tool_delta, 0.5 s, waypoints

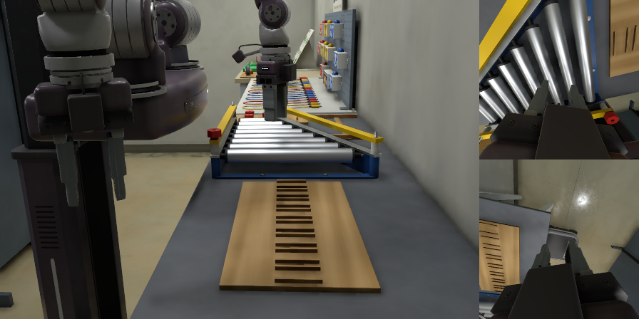R -169 178 502, 0 100 0, -95 0 -31, 40. L 77 206 1067, 0 100 -2, -51 -2 -86, 42. Base. Camera 325, -1 28 96, 100 3 0

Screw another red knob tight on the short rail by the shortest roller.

L437403507502500419500 B500500500
